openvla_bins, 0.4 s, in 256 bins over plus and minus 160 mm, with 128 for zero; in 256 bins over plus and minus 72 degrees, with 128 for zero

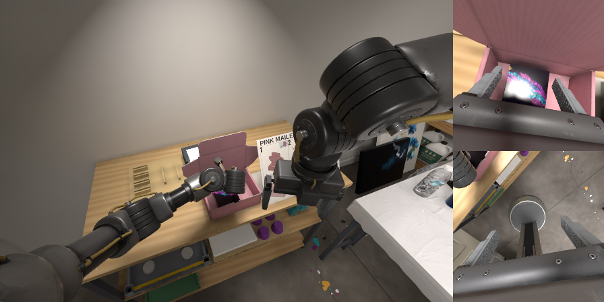R 146 123 415, 0 74 68, 99 11 -11, 110. L -20 132 812, -22 16 96, 94 -24 26, 91. Base. Camera 754, 0 -73 -68

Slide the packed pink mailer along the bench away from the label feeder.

128 128 128 128 128 128 255 83 143 100 129 128 128 108 128 128 128
